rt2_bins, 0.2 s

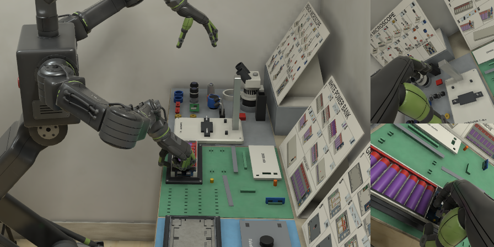R 374 -210 811, -10 15 -98, 97 -19 -13, 19, tips 17 22 107, 17 69 105, 7 43 74, -10 40 66, -22 39 59. L 489 68 1117, 0 0 -100, -100 0 0, 96, tips 15 12 123, 21 -106 124, 4 -106 125, -13 -107 122, -28 -104 102. Base. Camera 112 -1842 1743, 16 89 -43, 98 -17 1

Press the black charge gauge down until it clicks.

0 128 128 129 128 128 128 202 128 130 128 128 126 128 128 128 128 128 128 128 128 128 128 128 128 128 128 128 128 0 128 128 128 128 128 128 128 128 128 128 128 128 128 128 128 128 128 128
